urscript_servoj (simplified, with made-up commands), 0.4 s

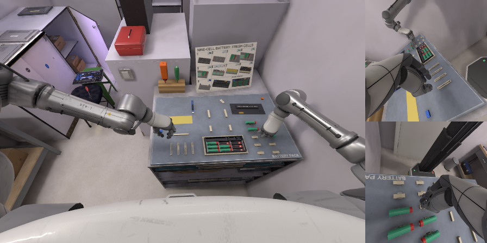R joints 15 59 -25 99 82 -95 -116, 466 -467 78, 20 -11 -97, -75 62 -23, 0, tips 18 48 134, 26 57 136, 7 55 134, -11 44 69. L joints 73 54 -109 126 50 -22 12, 444 67 147, 0 0 -100, 2 100 0, 12, tips 16 -36 134, 25 -65 135, 6 -65 135, -11 -44 71. Torso joints 915. Base. Camera 126 -5 751, 55 -2 -84, -4 -100 0
right: servoj([0.2589, 1.0316, -0.4350, 1.7276, 1.4312, -1.6640, -2.0284])
right: rq_move(255)
right: set_thumb([0.018, 0.048, 0.134])
right: set_index([0.026, 0.057, 0.136])
right: set_middle([0.007, 0.055, 0.134])
right: set_ring([-0.011, 0.044, 0.069])
left: servoj([1.2751, 0.9460, -1.9017, 2.2071, 0.8791, -0.3843, 0.2145])
left: rq_move(225)
left: set_thumb([0.016, -0.036, 0.134])
left: set_index([0.025, -0.065, 0.135])
left: set_middle([0.006, -0.065, 0.135])
left: set_ring([-0.011, -0.044, 0.071])
set_torso([0.915])
set_base([0.000, 0.000, 0.0000])

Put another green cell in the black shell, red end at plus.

right: servoj([0.2897, 1.0655, -0.4940, 1.6987, 1.4036, -1.7109, -2.2658])
right: rq_move(212)
right: set_thumb([0.015, 0.032, 0.134])
right: set_index([0.025, 0.069, 0.136])
right: set_middle([0.007, 0.069, 0.135])
right: set_ring([-0.011, 0.044, 0.070])
left: set_thumb([0.016, -0.037, 0.133])
left: set_index([0.025, -0.064, 0.135])
left: set_ring([-0.011, -0.044, 0.070])
